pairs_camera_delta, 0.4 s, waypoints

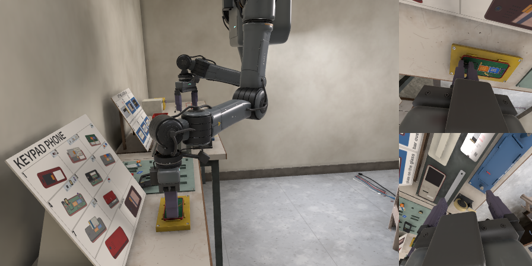R -59 -126 1526, 5 97 24, 68 -21 70, 94. L -68 196 805, 5 97 24, -5 -24 97, 11. Base. Camera 1213, -5 -97 -24

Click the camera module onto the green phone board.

R: position x=+0 y=+0 z=+0 | L: position x=+2 y=+7 z=+4 grip=-4
